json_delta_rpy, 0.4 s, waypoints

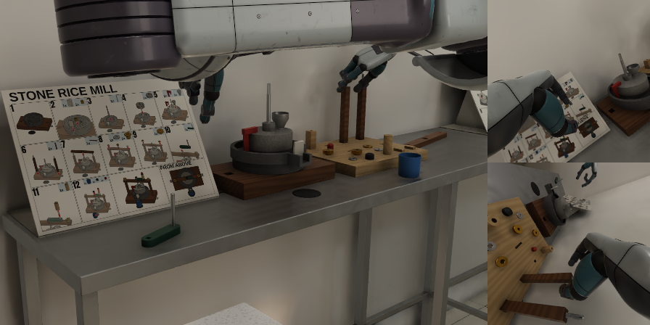R 821 -390 200, 63 7 -77, -1 100 9, 32, tips 21 22 153, 21 94 155, 9 55 92. L 644 268 230, 39 -17 -91, -89 18 -42, 26, tips 22 -26 153, 22 -91 155, 9 -54 93. Base. Camera -373 957 419, 76 -60 -25, -62 -78 0

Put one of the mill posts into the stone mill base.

{"right": {"position": {"x": 3.4, "y": -1.4, "z": -2.3}, "rotation": {"roll": -0.1, "pitch": 0.2, "yaw": -0.1}, "grip": 0.28, "thumb": {"thumb_x": 0.0, "thumb_y": 1.6, "thumb_z": 0.0}, "index": {"index_x": -0.1, "index_y": -2.2, "index_z": 0.0}, "middle": {"middle_x": 0.0, "middle_y": 0.1, "middle_z": 0.2}}, "left": {"position": {"x": -0.6, "y": -0.4, "z": 0.2}, "thumb": {"thumb_x": -0.1, "thumb_y": -0.3, "thumb_z": 0.0}, "index": {"index_x": -0.1, "index_y": 0.3, "index_z": 0.0}, "middle": {"middle_x": 0.0, "middle_y": -0.1, "middle_z": 0.2}}, "base": {"forward": -0.1, "left": -0.2, "turn_left": 0.0}}
